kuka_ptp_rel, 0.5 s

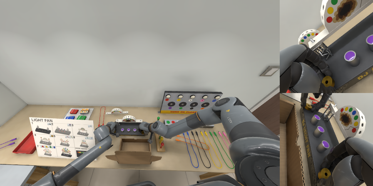R joints 59 53 -116 96 -23 -22 109, 467 -98 47, 4 1 -100, 76 65 3, 18, tips 17 30 123, 25 65 124, 6 64 124, -14 43 56. L joints 13 37 -54 96 3 -49 55, 515 132 46, -2 0 -100, -98 17 2, 18, tips 16 -29 123, 25 -63 125, 6 -63 124, -14 -43 57. Torso joints 820. Base. Camera 132 -14 781, 73 -13 -67, -17 -99 0

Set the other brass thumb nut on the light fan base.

R: GRIP(27.8)
R: SET_thumb({thumb_x -0.3, thumb_y -13.2, thumb_z 1.4})
R: SET_index({index_x 0.7, index_y 10.5, index_z 0.8})
R: SET_middle({middle_x 0.0, middle_y 10.6, middle_z 1.0})
R: SET_ring({ring_x 0.0, ring_y -1.0, ring_z 2.0})
L: GRIP(27.7)
L: SET_thumb({thumb_x -1.2, thumb_y 12.3, thumb_z 1.7})
L: SET_index({index_x 0.6, index_y -11.7, index_z 0.5})
L: SET_middle({middle_x 0.0, middle_y -9.8, middle_z 1.4})
L: SET_ring({ring_x 0.0, ring_y 1.0, ring_z 2.0})
